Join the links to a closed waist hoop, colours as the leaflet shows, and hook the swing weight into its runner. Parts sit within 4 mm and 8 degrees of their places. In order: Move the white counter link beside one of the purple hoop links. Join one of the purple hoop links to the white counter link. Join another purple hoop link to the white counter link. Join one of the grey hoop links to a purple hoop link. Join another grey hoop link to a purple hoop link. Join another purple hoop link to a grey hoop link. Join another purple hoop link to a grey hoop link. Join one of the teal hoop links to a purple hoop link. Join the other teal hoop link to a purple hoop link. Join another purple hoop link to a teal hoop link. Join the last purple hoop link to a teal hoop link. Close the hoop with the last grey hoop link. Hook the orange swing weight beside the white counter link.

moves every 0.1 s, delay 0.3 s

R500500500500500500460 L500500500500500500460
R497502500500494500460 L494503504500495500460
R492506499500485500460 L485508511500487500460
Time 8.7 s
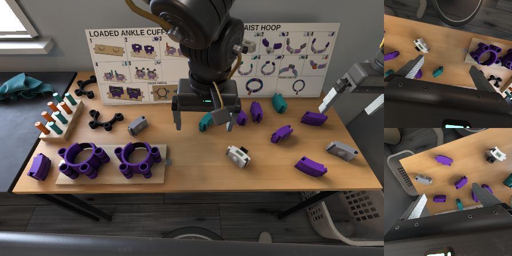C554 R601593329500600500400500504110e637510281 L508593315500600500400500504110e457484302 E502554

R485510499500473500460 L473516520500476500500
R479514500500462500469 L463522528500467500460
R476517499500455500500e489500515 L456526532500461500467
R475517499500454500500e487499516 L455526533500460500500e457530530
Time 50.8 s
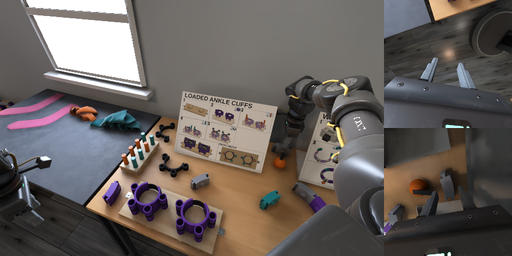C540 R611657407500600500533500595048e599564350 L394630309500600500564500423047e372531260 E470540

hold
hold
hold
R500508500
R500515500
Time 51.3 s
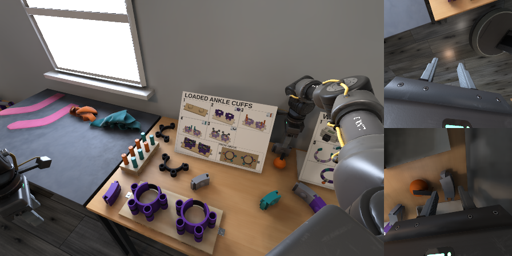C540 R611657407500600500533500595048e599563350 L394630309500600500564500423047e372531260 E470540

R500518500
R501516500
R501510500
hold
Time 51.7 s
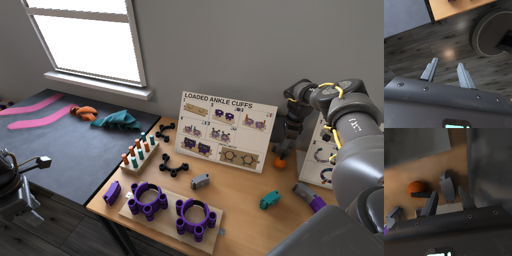C540 R611661407500600500533500595048e598566350 L394630309500600500564500423047e372531260 E470540

hold
hold
hold
R500500500500500500460
R500500499500500500460
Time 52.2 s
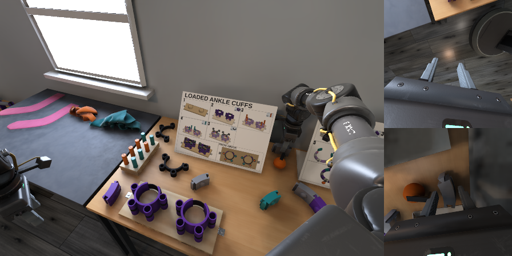C540 R611664407500600500533500595048e596569350 L394630309500600500564500423047e372531260 E470540

R500500499500500500460
R500499500500500500460
hold
hold
R500497500
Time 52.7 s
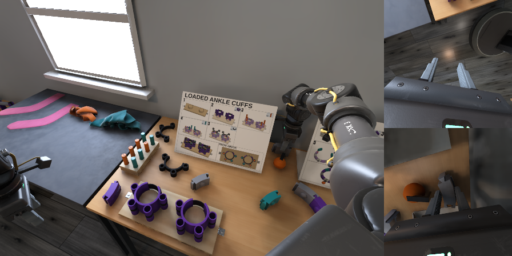C540 R611664407500600500533500595029e596569350 L394630309500600500564500423047e372531260 E470540

R500486500
R500472499
R500456499
R500443499
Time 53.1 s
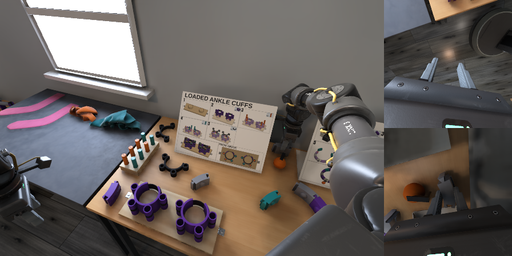C540 R611664407500600500533500595028e596569350 L394630309500600500564500423047e372531259 E470540

R500437499
R497438497499501500500
R488452483499505500500
R477468469499509500500
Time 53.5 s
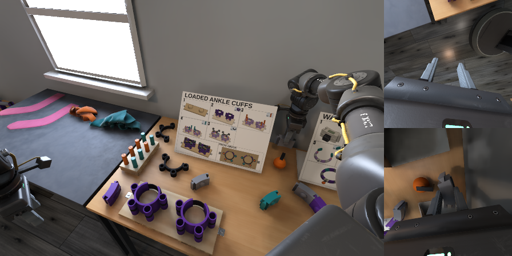C540 R611644407500600500533500595028e602554348 L394630309500600500564500423047e372531260 E470540

R469482457500512500500e542495468
R464493452500513501500e534497471
R459500451500515501500e525499477
R456502451499518501500e516500484
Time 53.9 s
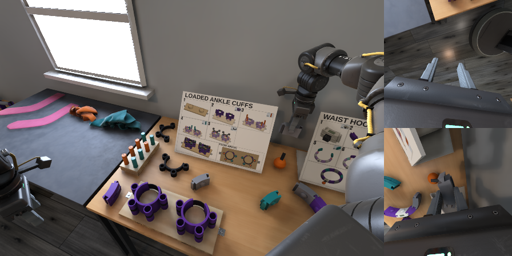C540 R605627398500600500541500591028e615547338 L394630309500600500564500423047e372531259 E470540

R453502454499520500500e507499493
R450504457499522500500e498498502
R447505462499524501500e489494510
R445506465499526501500e480490517
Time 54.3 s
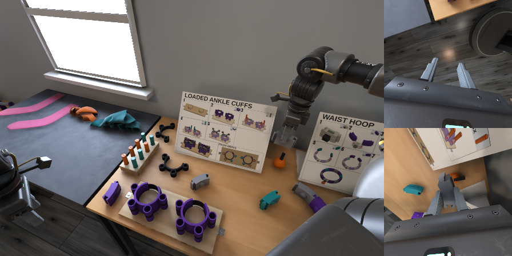C540 R588626379500600501560499580028e623546331 L394630309500600500564500423047e372531260 E470540

R444506468499527501500e472487522
R442506468499528501500e465486526
R441506469499529501500e457486529
R441507469499529501500e449487530
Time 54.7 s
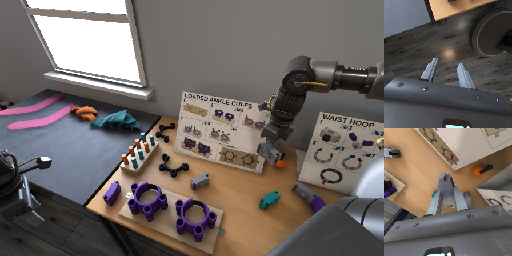C540 R570628366501600501581499559028e619544335 L394630309500600500564500423047e372531260 E470540

R441507470499529501500
R441507470499528500500
R441507470499528500500
R441507469499528501500e428494519
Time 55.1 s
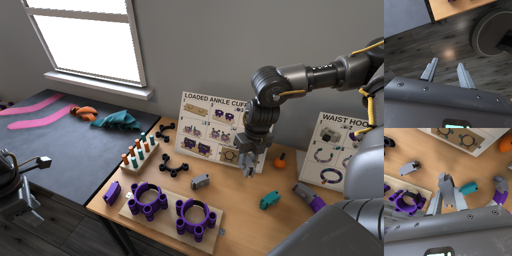C540 R546630353500600501597500523028e602538346 L394630309500600500564500423047e372531260 E470540

R443506470499528501500
R446505471500527500500
R455505476500523500500
R466504483500517501500
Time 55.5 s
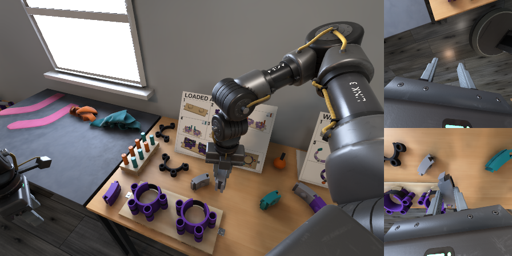C540 R520633340500600500598500478028e567535357 L394630309500600500564500423047e372531259 E470540

R482502490499509501500
hold
hold
hold
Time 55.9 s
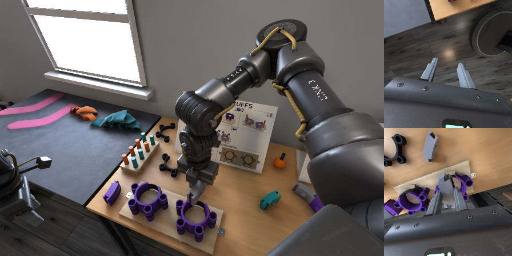C540 R504635332500600500588500452028e550536358 L394631309500600500564500423047e373531260 E470540

hold
R499500500 B500500499
B500500492
B500500481
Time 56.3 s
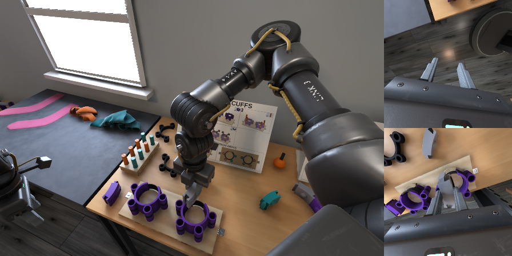C540 R502635331500600499587500450028e548536358 L394630309500600500564500423047e372531260 E470540

B500500470
R503500501 L502499501 B500500460
R502500501500501500500 L502500501 B500500451
R501500500 L502500501 B500500444
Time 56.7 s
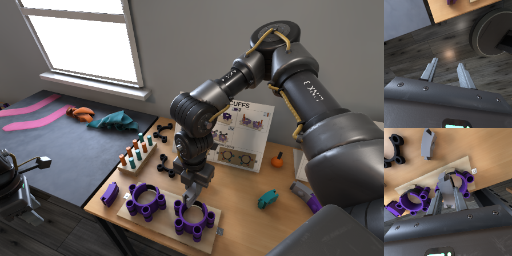C540 R502635331500600499587500450028e550536358 L394631309500600500564500423047e373531262 E470540

B500500437
B500500431
R501499500 B500500426
B500500423
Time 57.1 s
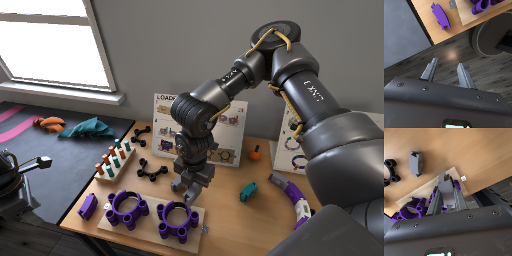C540 R502635331500600499586500450028e548536358 L394631310500600500564500423047e372531260 E470540

L501499500 B500500421
R501500499 B500500422
L500499500 B500500424
B500500426
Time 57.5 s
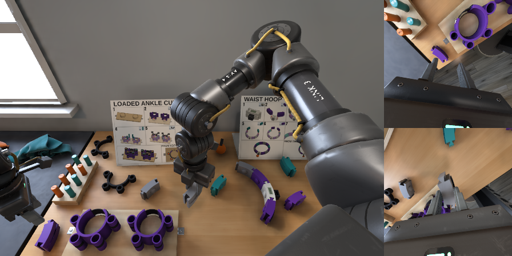C540 R502635331500600499586500449028e548536358 L394631310500600500564500423047e372531260 E470540

B500500430
B500500435
B500500441
B500500448
